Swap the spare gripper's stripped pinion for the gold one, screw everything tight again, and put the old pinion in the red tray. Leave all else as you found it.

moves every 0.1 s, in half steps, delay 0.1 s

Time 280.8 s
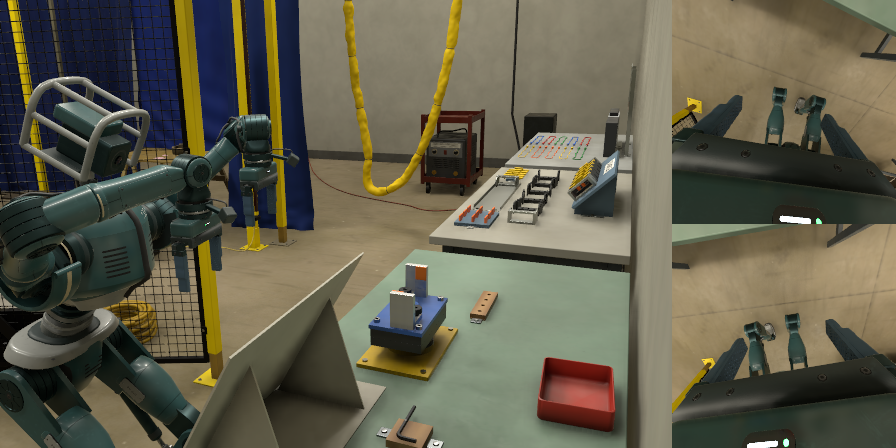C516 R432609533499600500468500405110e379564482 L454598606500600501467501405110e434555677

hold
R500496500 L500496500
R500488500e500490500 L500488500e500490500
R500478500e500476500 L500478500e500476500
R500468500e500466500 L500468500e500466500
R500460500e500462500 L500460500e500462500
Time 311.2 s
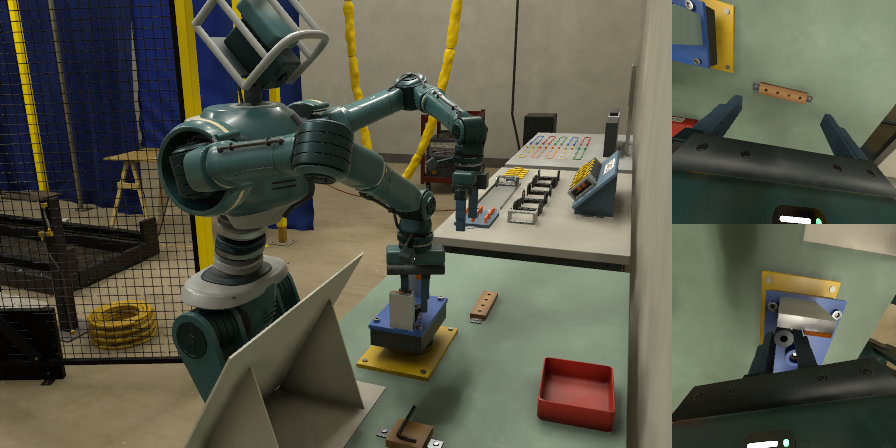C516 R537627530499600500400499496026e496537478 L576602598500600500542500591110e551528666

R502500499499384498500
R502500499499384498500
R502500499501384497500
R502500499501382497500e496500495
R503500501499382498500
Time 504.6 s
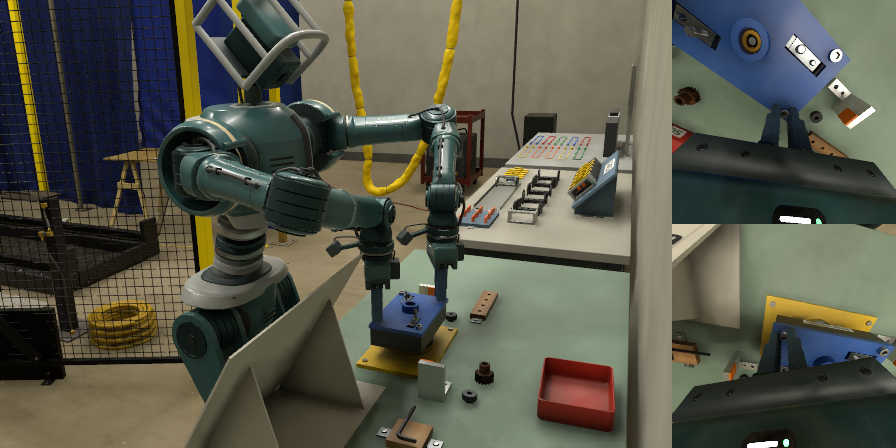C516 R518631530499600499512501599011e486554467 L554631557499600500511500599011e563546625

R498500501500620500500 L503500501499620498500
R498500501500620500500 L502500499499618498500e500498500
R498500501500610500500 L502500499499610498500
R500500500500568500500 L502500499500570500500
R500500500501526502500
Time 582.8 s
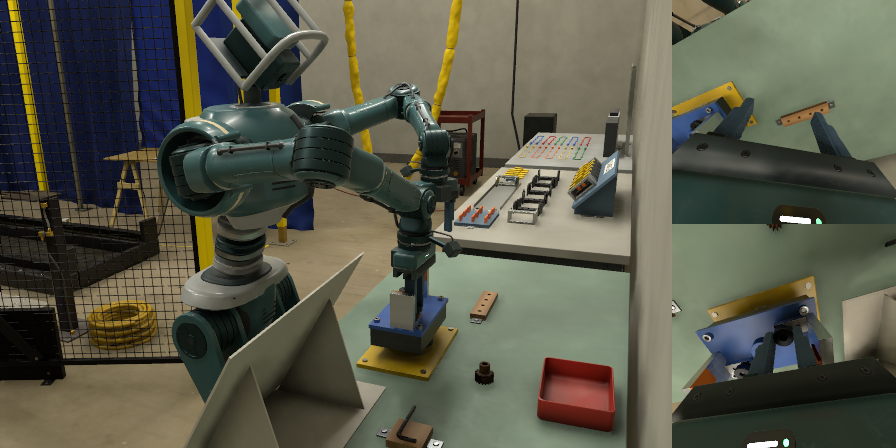C516 R537627531499600499443499418026e496539478 L557609603500600500587500550080e547535675

R502510495500622500500
R500510496499622498500e502492504
R500510496499622498500e503490505
R499510494500620500500e503494505
R499510494500620500500e503494505
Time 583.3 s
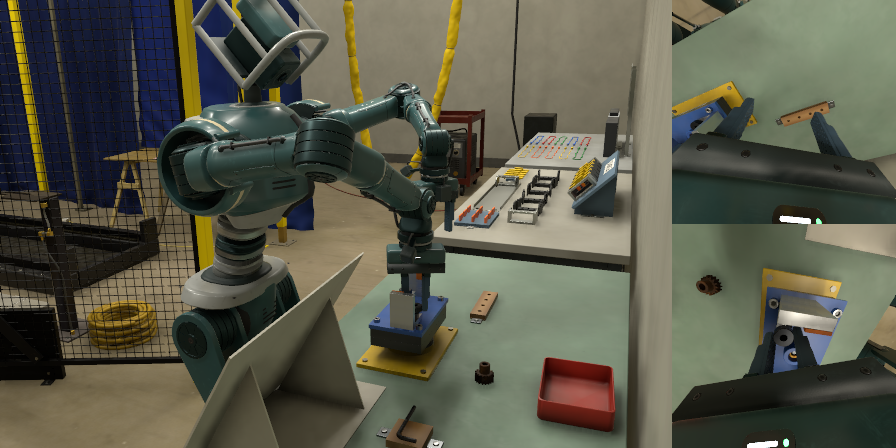C516 R537627531499600500401499516026e497537479 L557609603500600500587500550080e547535675

R497510495498622501500e503492505
R497510495498622501500e503492505
R496510495498620501500e503492505
R496510495499620503500e503492507
R494510496499622503500e504490509
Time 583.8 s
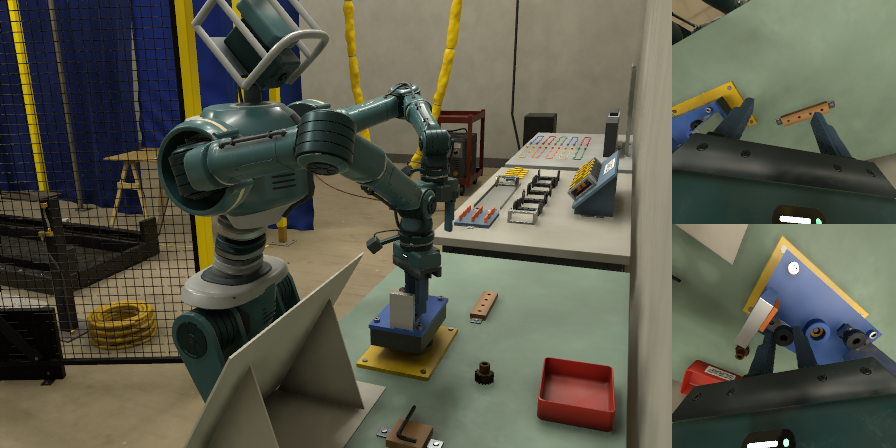C516 R538627531500600499471501596026e497534481 L557609603500600500587500550080e547535675

R495510498499622503500e504490509
R495510498501620502500e505490511
R494510501501620502500
R494510501499620503500
R494510501501620502500
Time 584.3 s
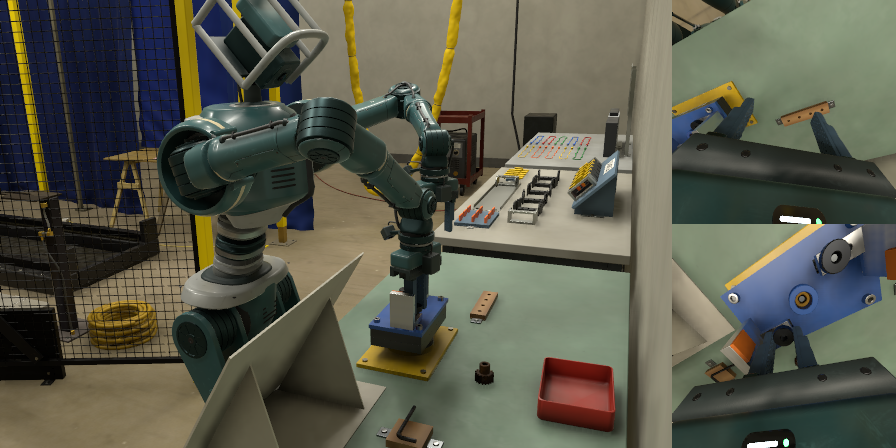C516 R538627530500600499574501567026e498530483 L557609603500600500587500550080e548535675

R496512502501622502500
R496510502501614502500
R497506504500570500500
R499500503500526500500
hold
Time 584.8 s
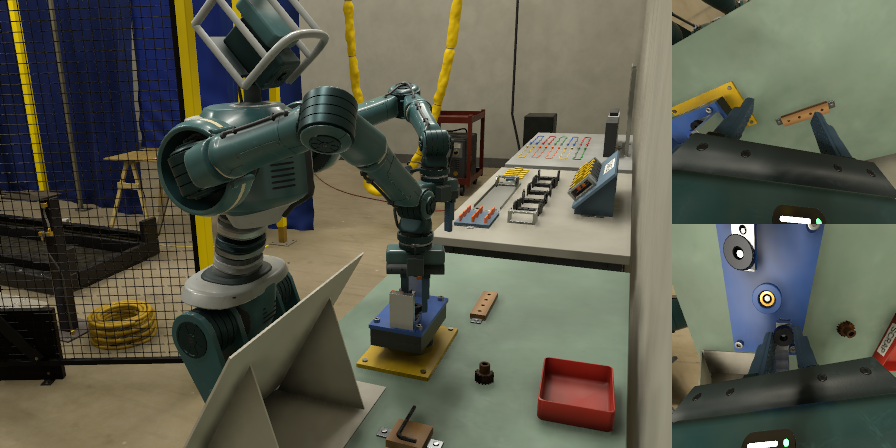C516 R537627530500600499599500487026e498526486 L557609603500600500587500550080e548535675

hold
R498504501
R498508501501492502500
R500510500501450502500e501508497
R498510501500406500500
R498510501500384500500
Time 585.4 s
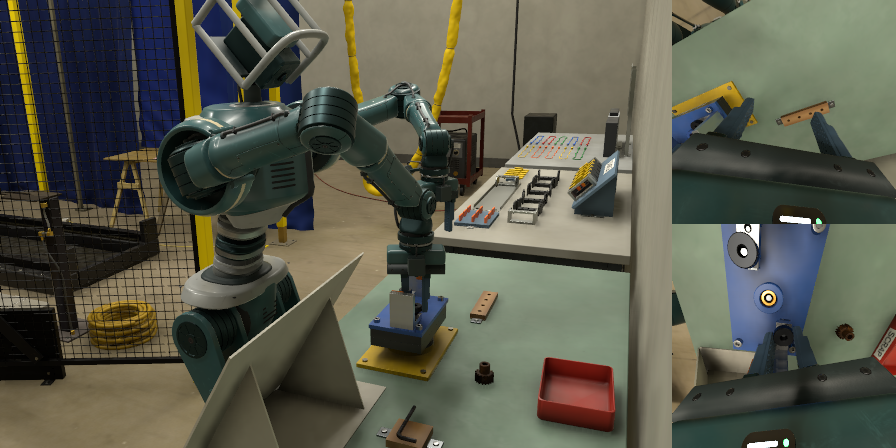C516 R537627530499600499600501501026e498527486 L557609603500600500587500550080e547535675

R498510501501380502500
R498510501501380502500
R496510500501378502500
R496510500499378503500
R495510498498380501500e499512494
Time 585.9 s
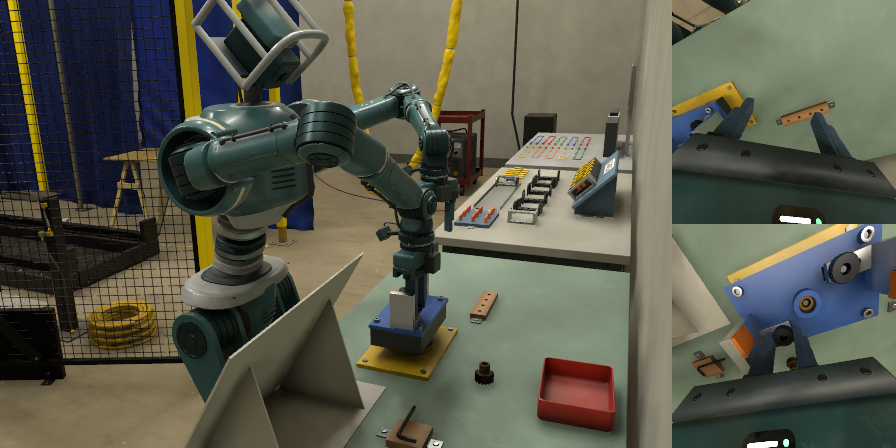C516 R538627531500600500544501590026e498532482 L557609603500600500587500550080e547535675

R495510498501380502500e499512494
R496510495499378503500
R496510495499380503500
R496510495498380501500
R496510495498380501500
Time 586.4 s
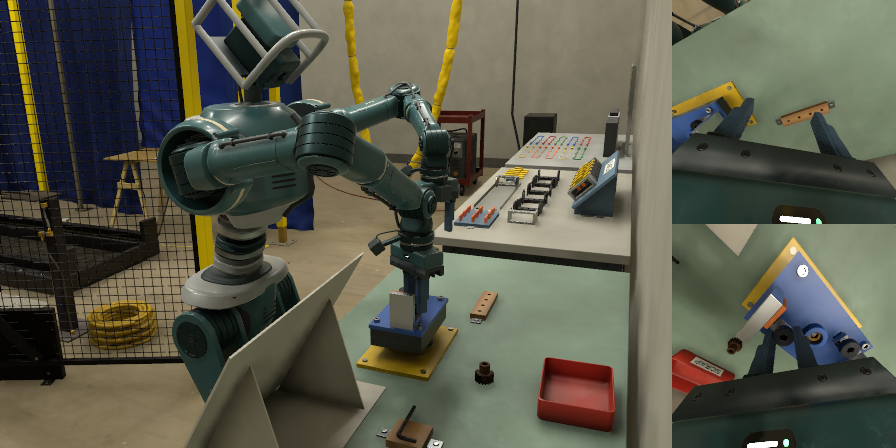C516 R538627531499600500438500579026e497535480 L557609603500600500587500550080e547535675

R497510493498380501500e497508495
R498510492498380501500
R499510494498378501500
R499510494498378501500
R499510494500380500500
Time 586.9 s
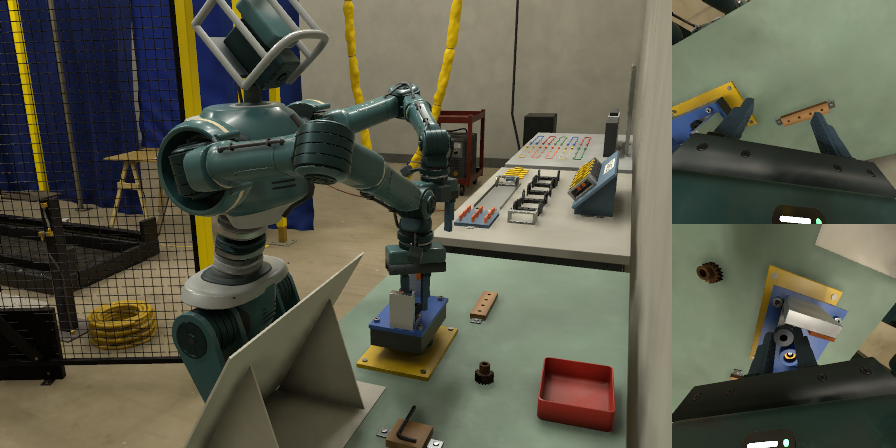C516 R537627531499600500402499478026e497538479 L557609603500600500587500550080e547535675

R502510495500380500500e498506496
R502510495498380501500
R503510496499380498500
R503510496499380498500
R503510496500378500500
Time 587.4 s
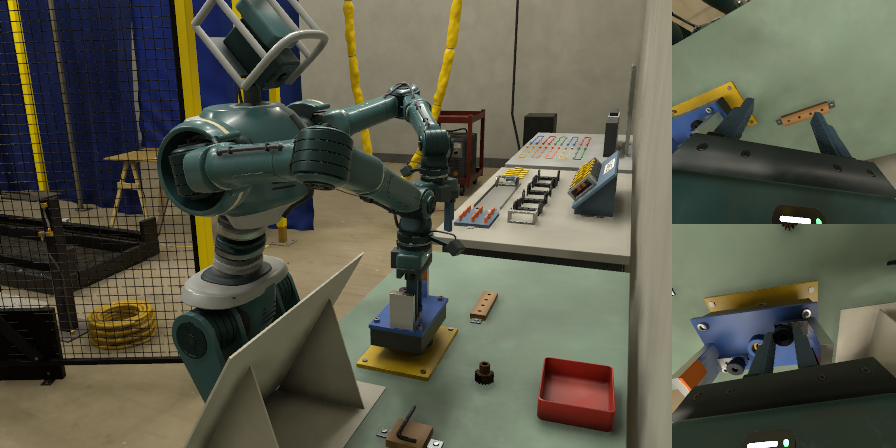C516 R537627531499600500477499403026e496540478 L557609603500600500587500550080e547535675

R504510498500396500500e504506503
R502510499500480500500
R503510501500568500500
R503510501500610500500
R502510499500618500500e502496504
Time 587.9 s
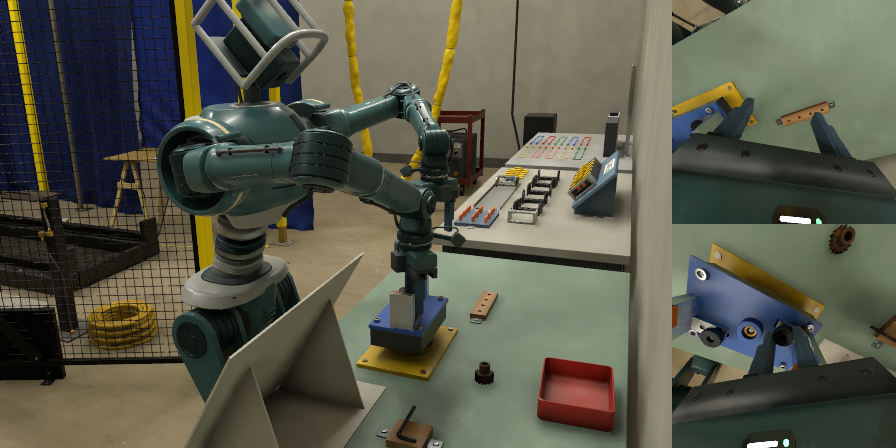C516 R537627531499600499517500401026e496540477 L557609603500600500587500550080e547535675

R504510498500620500500e506496508
R503510496500622500500e505498506
R503510496499622498500e502496504
R503512496497620499500e502496504
R502512495500620500500e502496504
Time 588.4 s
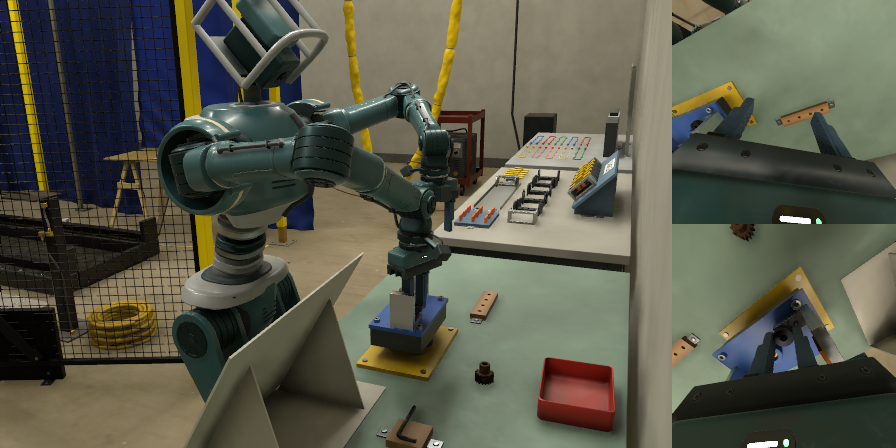C516 R537627531499600500419499441026e496538479 L557609603500600500587500550080e547535675

R500512496500620500500
R499512494498622501500
R497512495498622501500
R497512495498620501500
R496512495498620501500e503490507
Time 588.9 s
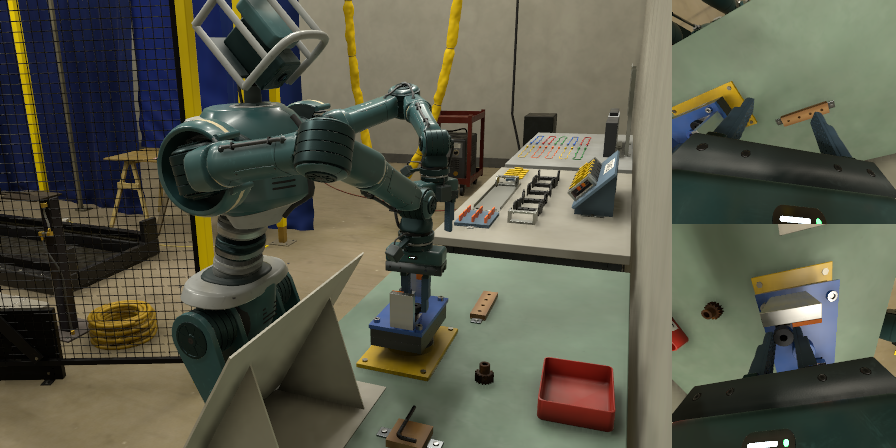C516 R538627531499600500412500548026e497536480 L557609603500600500587500550080e547535675

R496512495499622503500e504488509
R496512495499620503500e504488509
R494512496499620503500
R495512498500622500500
R493512499501622502500
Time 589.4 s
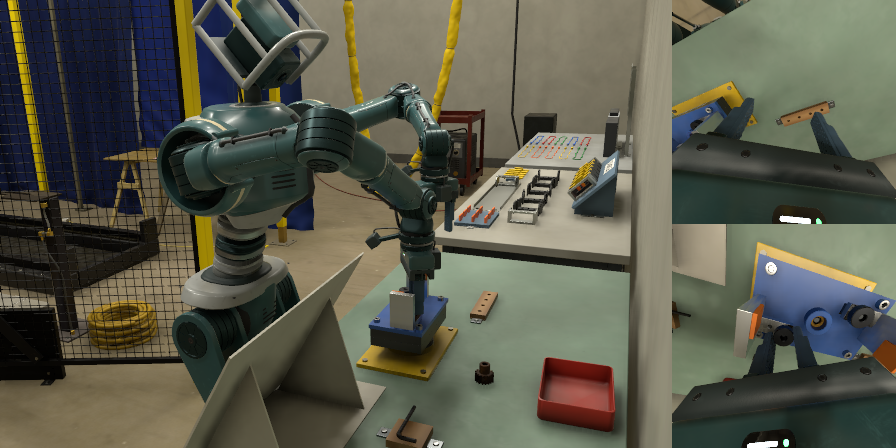C516 R538627531500600499505501600026e497533482 L557609603500600500587500550080e547535675

R494512501501620502500
R494512501501620502500e507488515
R496512502501620502500e508486516
R496512502501620502500e508488516
R496510502501612502500
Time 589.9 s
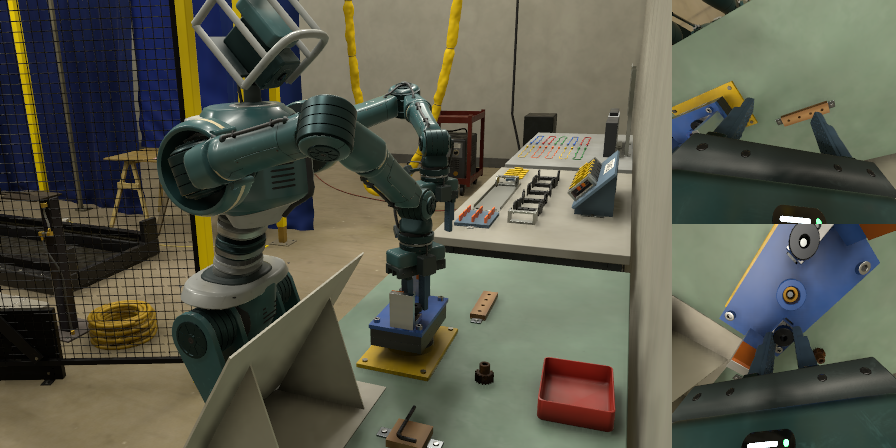C516 R538627530500600499592501539026e498529484 L557609603500600500587500550080e548535675

R497506504500570500500
R497502504500526500500
R498500501
hold
hold
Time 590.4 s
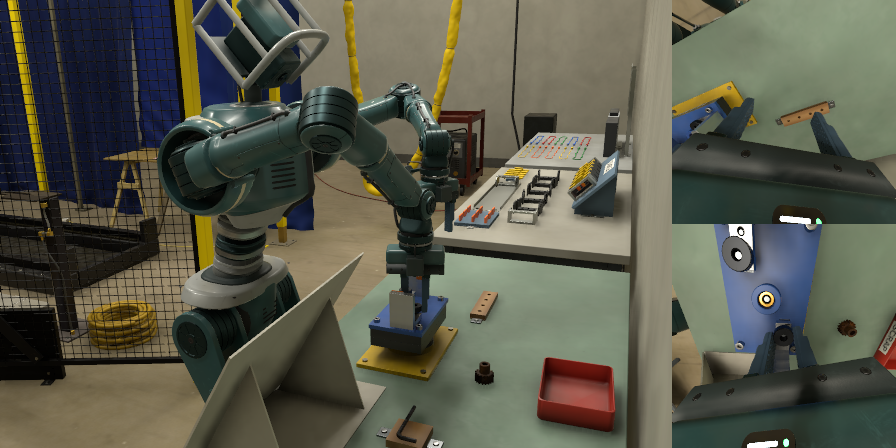C516 R537627530499600499599500486026e498526486 L557609603500600500587500550080e548535675

R498502501
R498504501501500502510
R498504501501500502506
hold
R500500500
R500500500500492500500
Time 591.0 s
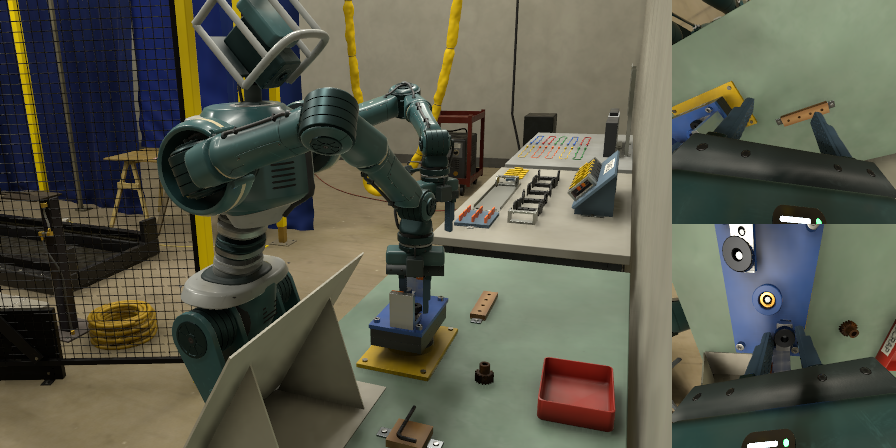C516 R537627531499600499599501486032e499527486 L557609603500600500587500550080e547535675

R501500502500450500500
R501500502500406500500
R500500500500386500500
R500500500500382500500
R500500500500380500500
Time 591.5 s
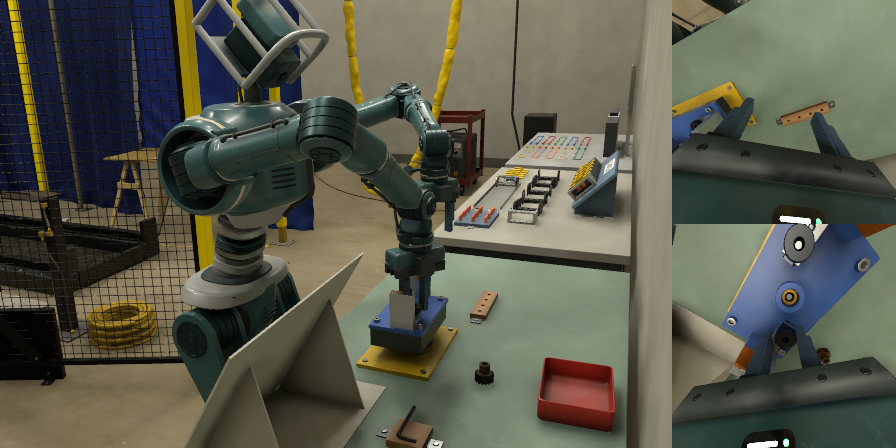C516 R537627531499600499585502553032e498530484 L557609603500600500587500550080e548535675

R500500500502380499500e496510491
R500500500502382499500
R500500500500382500500
R500500500500380500500
R502500499500380500500
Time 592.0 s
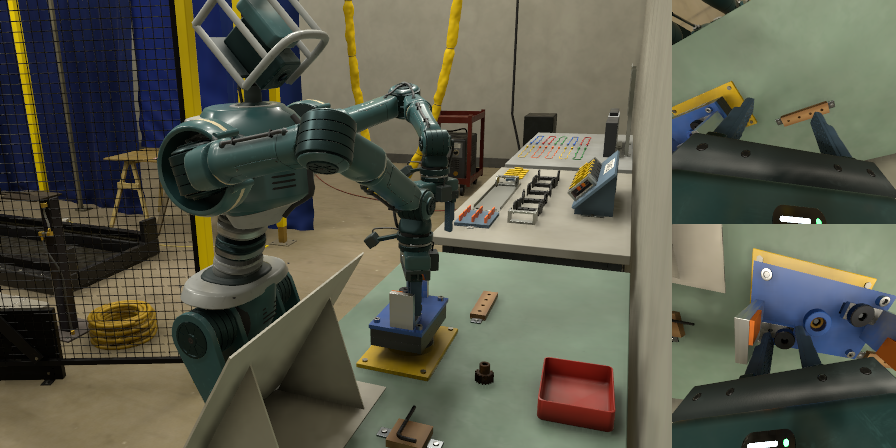C516 R537627531499600499489501599032e497533481 L557609603500600500587500550080e547535675

R500500500500382500500e501510497
R500500500500382500500
R500500500500380500500
R500502500500380500500
R500500500500382500500e499506498
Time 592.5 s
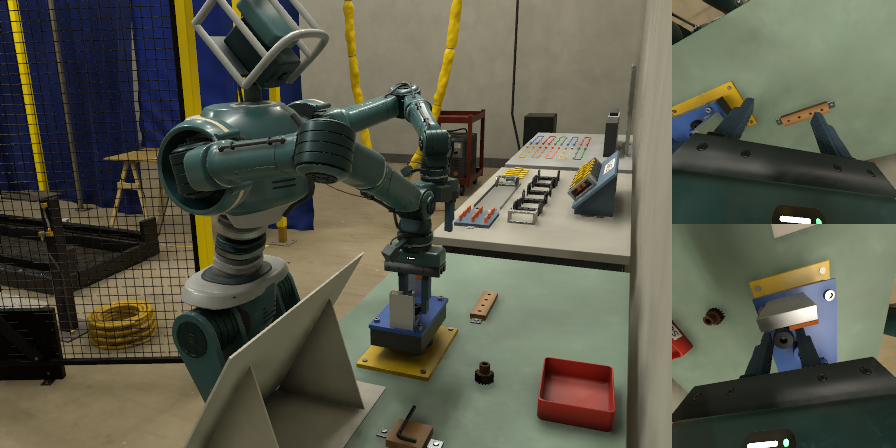C516 R537627531499600499406500533032e497537479 L557609603500600500587500550080e548535675

R500500500501382502500
R500500500501380502500
R500500500500380500500
R500500500500380500500e499502498
R500500500500380500500
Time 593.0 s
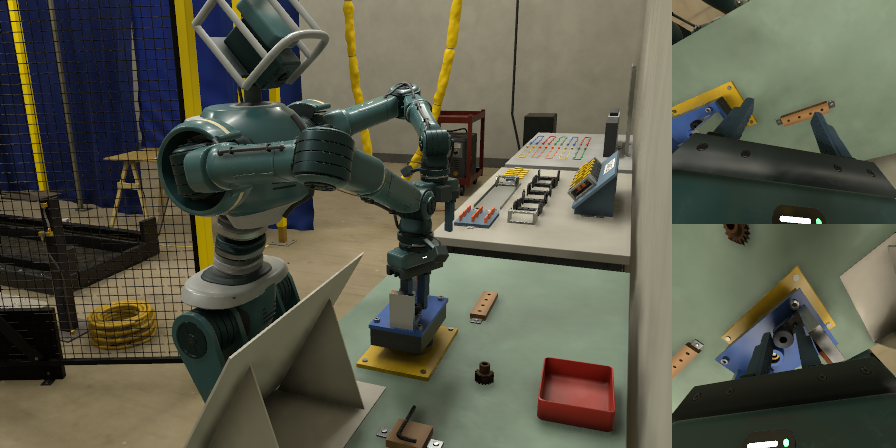C516 R537627531499600499429499429032e496540478 L557609603500600500587500550080e547535675

R500500500500382500500
R500502500500382500500
R500500500500380500500e499504498
R500500500500388500500
R500500500500430500500
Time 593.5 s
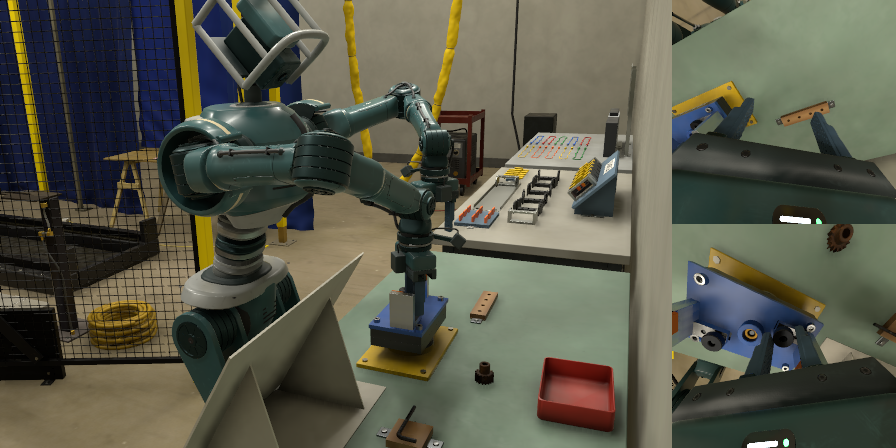C516 R537627531499600499533499406032e496541477 L557609603500600500587500550080e547535675

hold
hold
hold
hold
R500498500500500500468
hold
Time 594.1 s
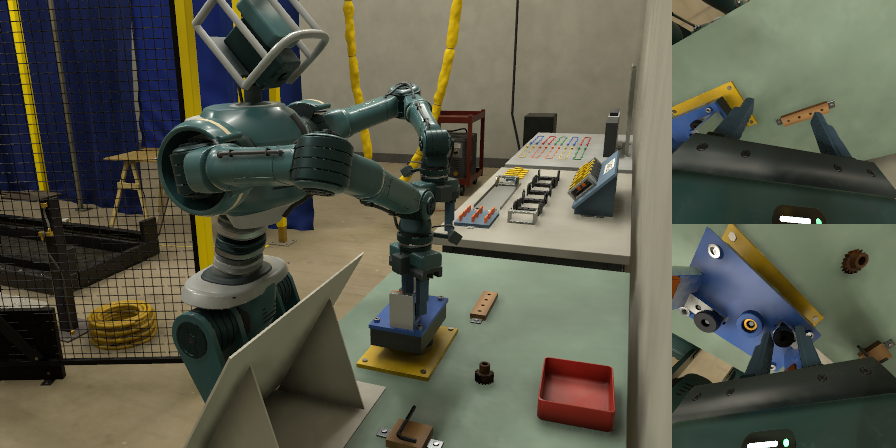C516 R537627531499600499551500414031e496541477 L557609603500600500587500550080e548535675

hold
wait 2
R500502500
R500504500500508500500
R500504500500550500500
R500504500500594500500e502492504
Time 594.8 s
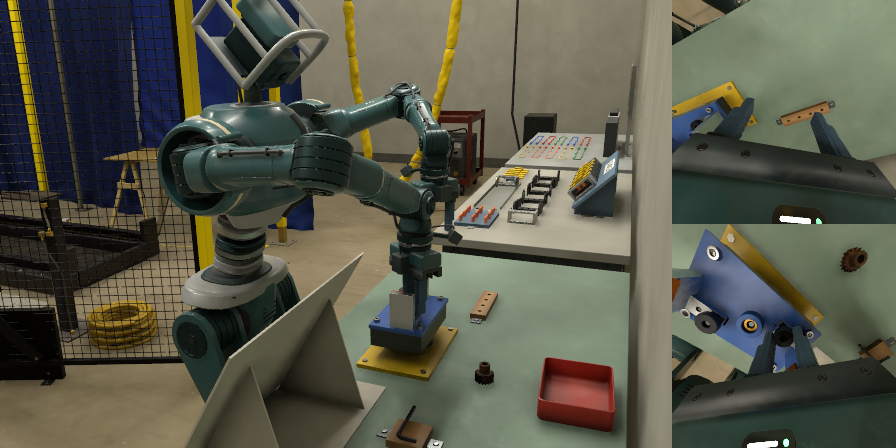C516 R537627531499600499545500411026e496541477 L557609603500600500587500550080e547535675

R500504500500616500500
R502504499500620500500
R502504499500620500500
R502504499500620500500e502492504
R501504497500620500500
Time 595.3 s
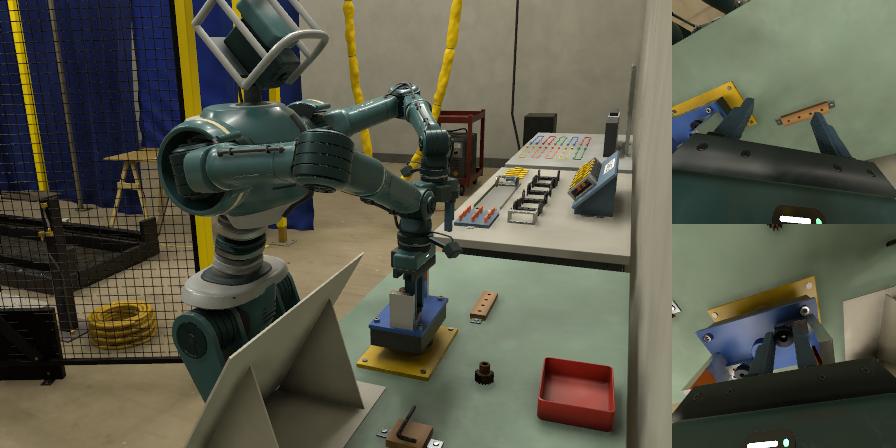C516 R537627531499600499453499412026e496540478 L557609603500600500587500550080e547535675

R501504497500622500500
R499504498500622500500e503492505
R499504498500620500500
R499504498500620500500
R498504496498620501500
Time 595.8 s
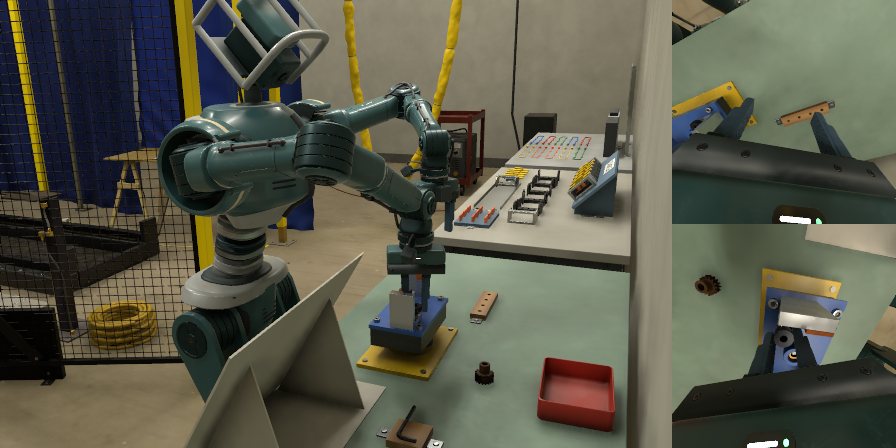C516 R537627531499600500401499516026e497538479 L557609603500600500587500550080e547535675

R498504496498622501500e503490507
R497504499500622500500
R497504499500620500500
R497504499498620501500e504488509
R497504499498620501500
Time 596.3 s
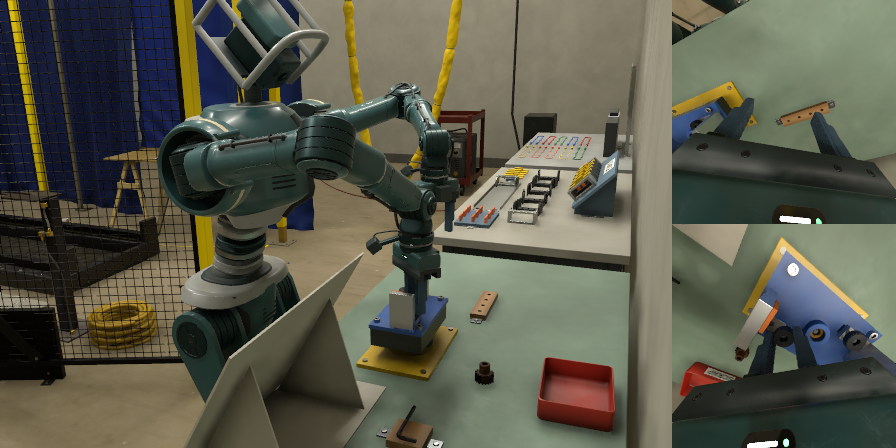C516 R537627531499600500461500592026e497536480 L557609603500600500587500550080e547535675

R497506499500620500500
R496506500498620501500e502484510
R496506502498620501500
R496506502501620502500
R496506502501620502500
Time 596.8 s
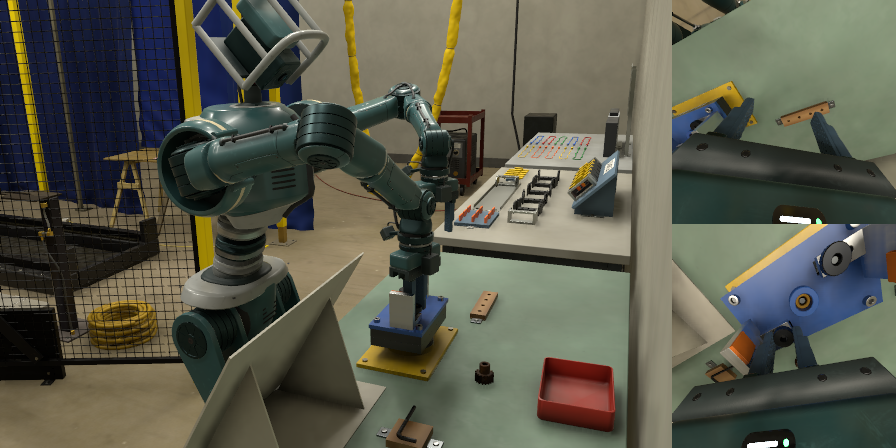C516 R537627531500600499574501567026e498532482 L557609603500600500587500550080e547535675

R496506502499620503500e506480517
R497504504500612500500
R499500503500570500500
R499494503501526502500
R499492503
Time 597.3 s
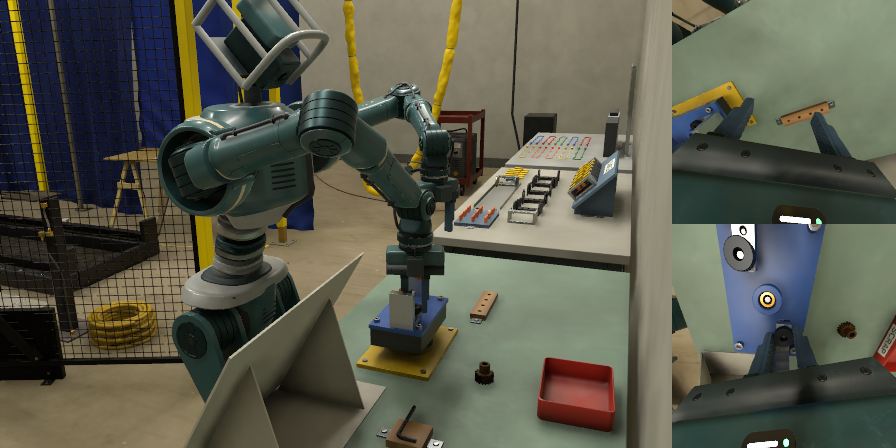C516 R537627531499600499599501487026e498527486 L557609603500600500587500550080e547535675

hold
hold
R498494501500500500510
R498494501500500500506
hold
hold
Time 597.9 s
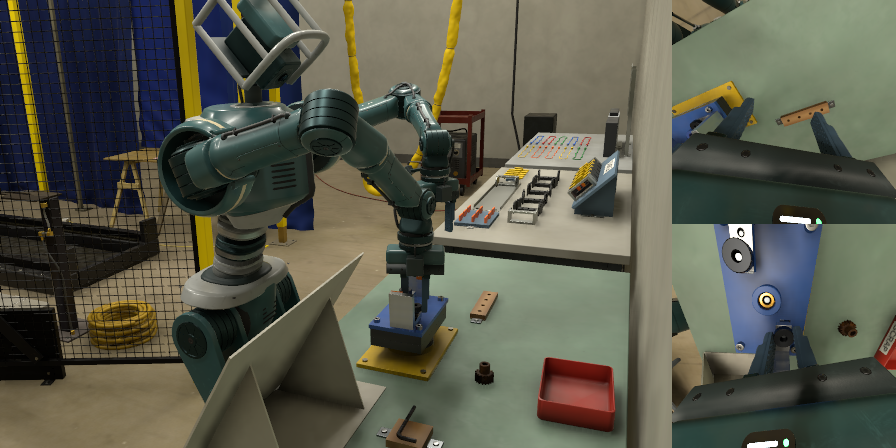C516 R537627531499600499599501486026e498527486 L558609603500600500587500550080e547535675

hold
hold
R500500500501474502500
R503502501501426502500
R503502501500392500500
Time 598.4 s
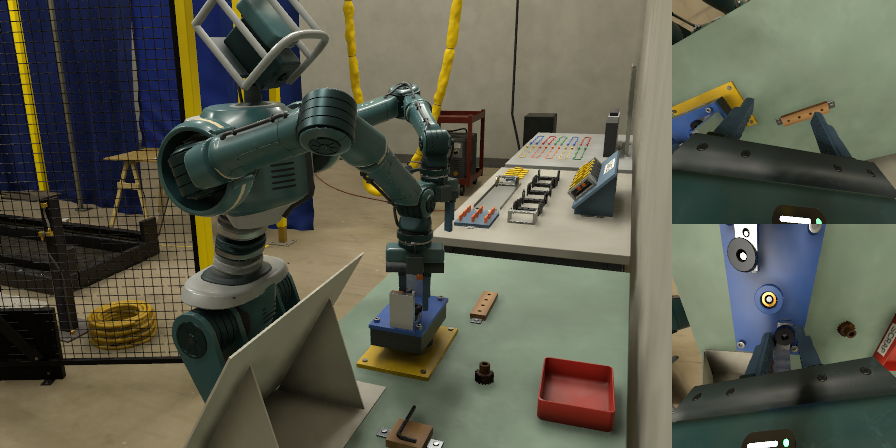C516 R537626531499600499600501494032e498527485 L557609603500600500587500550080e547535675

R500502500500382500500
R500500500500380500500
R500502500500380500500e498512492
R500502500500382500500
R500500500500382500500
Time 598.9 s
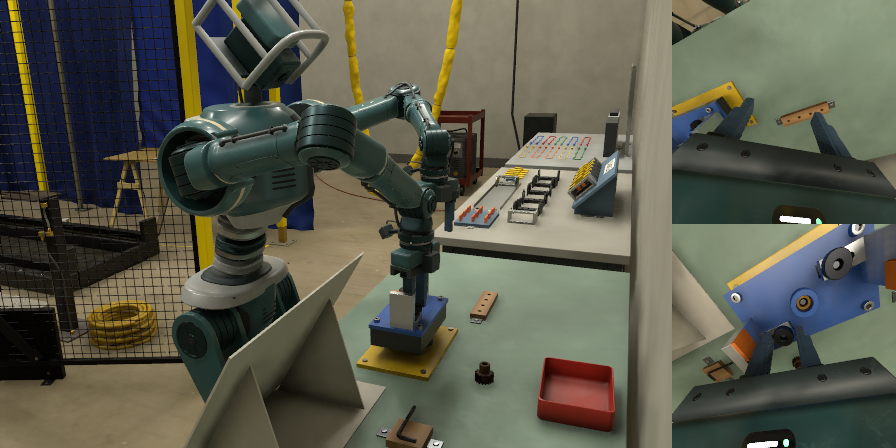C516 R537626531499600499553502585032e498532482 L557609603500600500587500550080e547535675

R500500500501380502500
R500500500501380502500
R500502500502382499500e497508495
R500502500502382499500
R500500500500380500500
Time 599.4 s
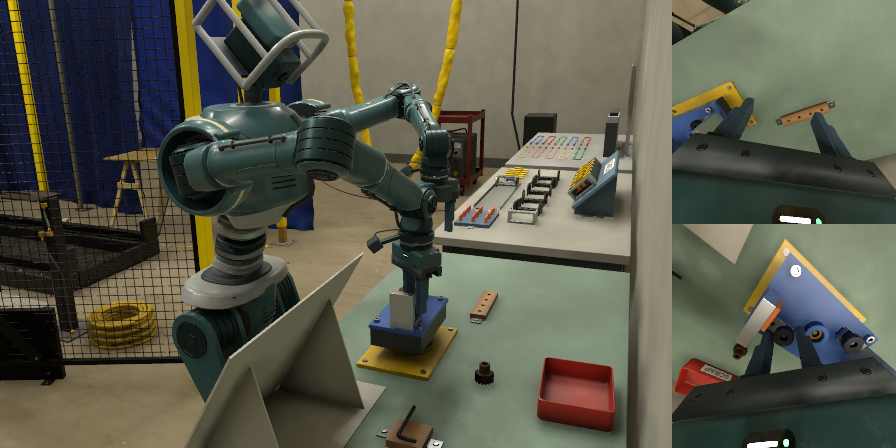C516 R537627531499600499447500585032e497536480 L557609603500600500587500550080e547535675

R500500500500380500500
R500500500500382500500
R500502500500382500500e498504496
R500500500500380500500
R500500500500380500500
